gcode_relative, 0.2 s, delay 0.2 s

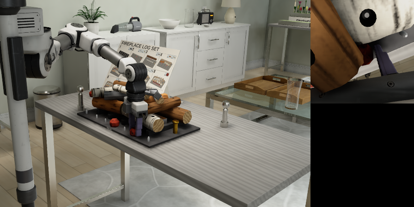R 564 -137 32, 0 1 -100, -24 -97 -1, 45. Base. Camera -304 -1169 565, 65 70 -30, 73 -68 2

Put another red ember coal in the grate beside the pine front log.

G91 G1 X-0.5 Y0.2 Z7.0 A0.0 B0.0 C0.0 S47.2
